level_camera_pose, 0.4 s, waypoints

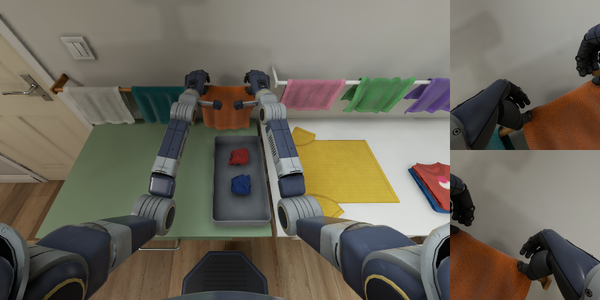R 91 463 645, -21 67 71, 0 -73 69, 13, tips 16 34 124, 21 62 125, 4 62 125, -13 63 122, -27 65 109. L -74 462 645, 20 67 72, 1 73 -68, 12, tips 16 -35 123, 21 -62 126, 4 -62 125, -12 -63 122, -28 -65 109. Base. Head 0 55. Camera 1559, 0 82 57, 100 0 0
R523616411479567571500427569013t500500500i500500500m500500500r500500500l500500500 L481615411520567572501573432012t500500500i500500500m500500500r500500500l500500500 B500500500 E500500

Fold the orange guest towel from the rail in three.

R523617411479568571500428569020t499495501 L481618410520568571501572431021t499507502m500501499
